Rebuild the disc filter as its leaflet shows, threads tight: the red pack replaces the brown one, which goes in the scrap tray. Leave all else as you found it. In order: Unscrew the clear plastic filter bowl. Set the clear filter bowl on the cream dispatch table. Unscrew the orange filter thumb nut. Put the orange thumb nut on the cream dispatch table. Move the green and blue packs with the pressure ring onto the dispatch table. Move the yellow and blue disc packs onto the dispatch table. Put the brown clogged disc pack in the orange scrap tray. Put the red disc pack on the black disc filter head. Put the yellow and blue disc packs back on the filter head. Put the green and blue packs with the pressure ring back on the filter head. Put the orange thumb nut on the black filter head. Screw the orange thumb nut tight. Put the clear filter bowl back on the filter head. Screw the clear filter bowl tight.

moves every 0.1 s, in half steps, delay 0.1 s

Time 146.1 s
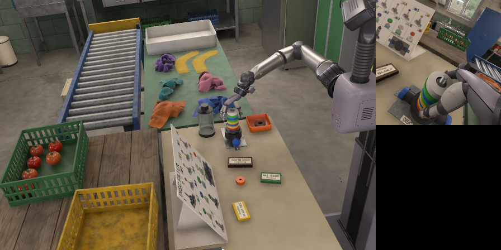C535 R533746616504591458400500491072t512497604i520582606m505581606r492534555e622689664

R503492497
R503482497
R500462497
R500442497
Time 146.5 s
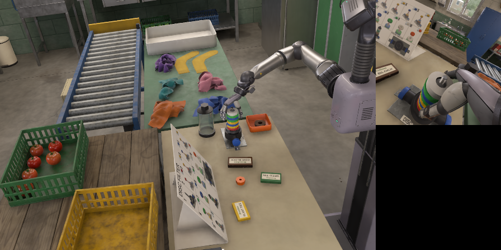C535 R533745616504591458400500491072t512497604i520582606m505581606r492534556e622690664

R500422497
R501410498
R501410498r500500499
R501418498t500504500i500497500m500496500
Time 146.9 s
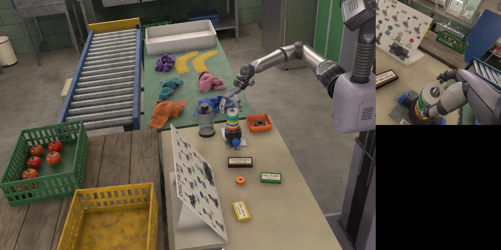C535 R532735616504591458400500491072t512497604i520582606m505581606r492534556e623690665

R503436497t500505500i500491500
R500454497t500505500i500497500m500495500
R500474497t500505500i500497500m500495500
Rt500501500i500501500m500500499
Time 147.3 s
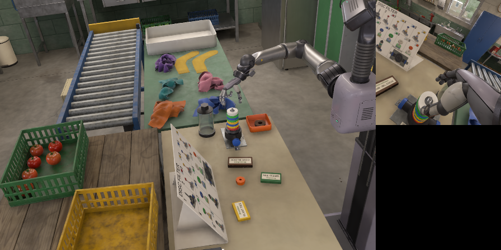C535 R533724616504591458400500491062t513502605i520576606m505577606r492534555e624688665

Rt500509500i500496500m500496499r500500499
Rt500502500i500499500m500498500r500500501
R501498498i500501500m500499501r500500501
Ri500499500m500500501
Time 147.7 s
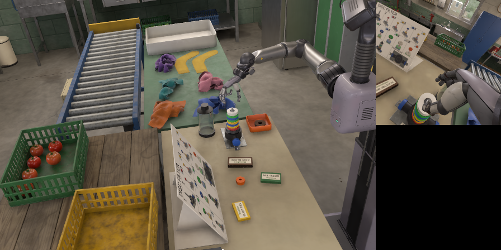C535 R533722616504591458400500491054t513507605i520574606m505574605r492534555e624688665

hold
Rt500499500m500499500
R497500497500504500500
R494502498498508499500
R488504498497514497500
R486506499497520497500
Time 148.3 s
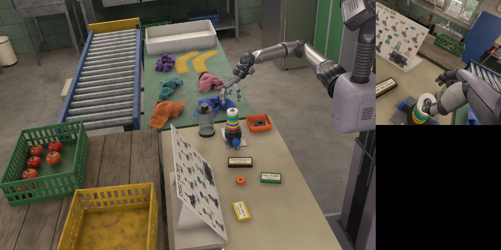C535 R532722616503591458400500492055t512506605i520573606m505573606r492534556e623687664

R480508499496526499500
R476508498493530499500
R473508496489534501500
R469508493486538502500
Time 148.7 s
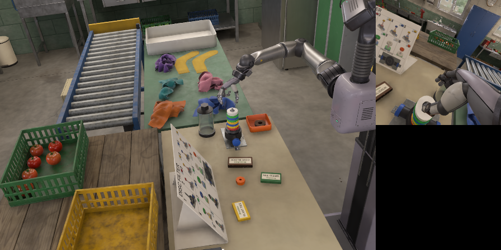C535 R529723616498589455400501505055t512506605i520573606m505573606r492534556e622686664

R466506491485540503500
R464504487481540505500e482490493
R464504481477538507500
R464504474471538510500
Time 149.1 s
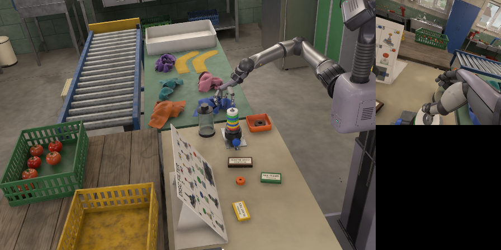C535 R524725615489586450403501524055t512506605i520573606m505573606r492534556e620683663

R466502465468534510500
R467500455466530511500
R466498437470520512500e456470475
R463498411484504513500e437448457
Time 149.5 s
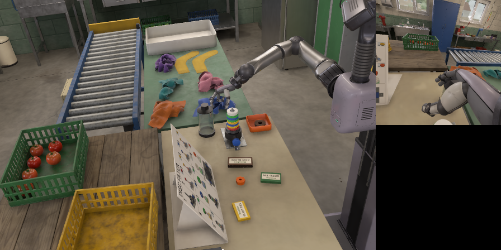C535 R518725611474577441410502542055t512506605i520573606m505573606r492534556e616681661

R464498389506484515500e422424434
R468500374524470514500e414416415
R477506366536460513500e415414398
R487514363541456513500e420422386
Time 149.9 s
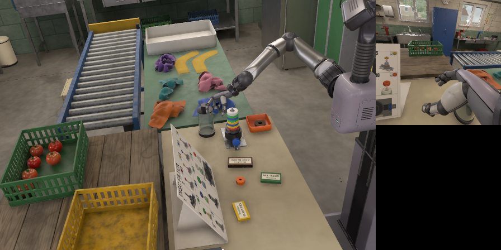C535 R511725594469572438409496541055t512506605i520573606m505573606r492534556e605671652

R498524362542452511500e427430377
R508532363544450510500e435440370
R520540364543450507500e444450365
R530548370540450504500e454460363
